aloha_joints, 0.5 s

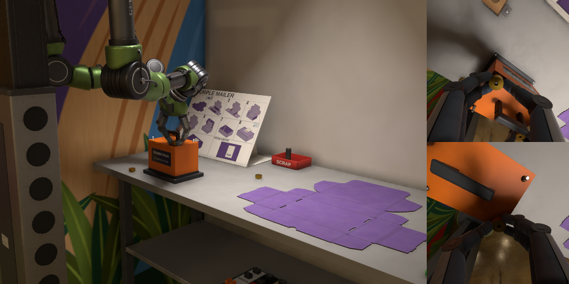R joints -17 -5 100 39 -104 80, 381 -62 945, 0 -1 -100, 54 -84 1, 14, tips 0 -16 143, 12 15 145, -12 16 146. L joints -16 -3 98 28 -66 132, 465 61 944, 0 1 -100, 51 -86 -1, 15, tips 0 16 144, 12 -18 146, -12 -15 146. Torso joints 813. Base. Camera -584 -1236 1285, 68 70 -22, 72 -70 1
[-0.285, -0.053, 1.704, 0.489, -1.155, 2.306, 0.12, 0.000, 0.016, 0.144, 0.012, -0.018, 0.146, -0.012, -0.015, 0.146, -0.289, -0.081, 1.738, 0.683, -1.816, 1.403, 0.11, 0.000, -0.016, 0.143, 0.012, 0.015, 0.145, -0.012, 0.016, 0.146, 0.813, 0.000, 0.000, 0.000]

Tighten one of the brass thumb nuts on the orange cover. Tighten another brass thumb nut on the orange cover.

[-0.237, 0.128, 1.498, 0.678, -1.795, 1.382, 0.00, 0.000, 0.003, 0.139, 0.012, -0.006, 0.142, -0.012, -0.006, 0.143, -0.345, -0.256, 1.899, 0.495, -1.140, 2.305, 0.00, 0.000, -0.003, 0.139, 0.012, 0.006, 0.142, -0.012, 0.004, 0.142, 0.813, 0.000, 0.000, 0.000]
